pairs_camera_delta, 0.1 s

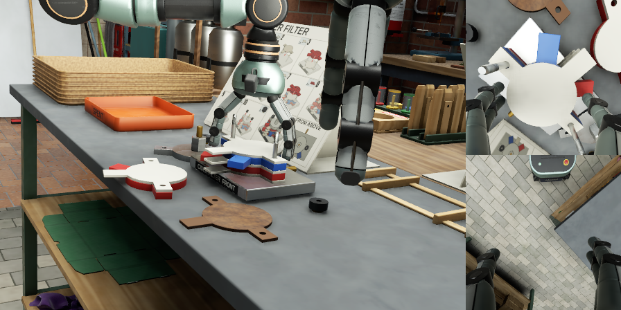R 81 -16 410, -9 96 26, 15 -25 96, 126, tips 0 -75 146, 12 74 147, -12 74 147. L 33 -19 1016, -10 96 25, -96 -16 24, 117, tips 0 68 145, 12 -66 147, -12 -66 147. Base. Camera 317, 9 -96 -27

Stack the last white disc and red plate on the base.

R: position x=+0 y=+0 z=+0 index index_x=+0 index_y=+0 index_z=+0 middle middle_x=+0 middle_y=+0 middle_z=+0 | L: position x=-17 y=-19 z=-10 rotation rx=+1.3 ry=-9.1 rz=-2.4 grip=+1 thumb thumb_x=+0 thumb_y=+0 thumb_z=+0 middle middle_x=+0 middle_y=+0 middle_z=+0 | base forward=+0 left=+0 turn_left=+0.0
